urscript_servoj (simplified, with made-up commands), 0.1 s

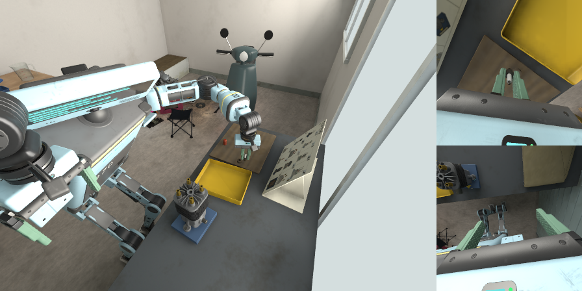R joints 28 131 47 115 -37 99 -130, 336 -272 1125, 0 0 -100, 0 -100 0, 110. L joints 127 47 -97 87 92 -85 -35, 585 305 803, 0 0 -100, -96 -27 0, 16. Torso joints 295. Base. Camera 677 -371 1484, -24 70 -67, 95 33 0
right: servoj([0.4904, 2.2881, 0.8180, 2.0027, -0.6394, 1.7287, -2.2776])
right: rq_move(0)
left: servoj([2.2173, 0.8281, -1.6995, 1.5238, 1.6067, -1.4797, -0.6056])
left: rq_move(218)
set_torso([0.295])
set_base([0.000, 0.000, 0.0000])

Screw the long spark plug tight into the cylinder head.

left: servoj([2.2585, 0.8158, -1.6710, 1.5493, 1.6318, -1.5380, -0.4811])
left: rq_move(224)
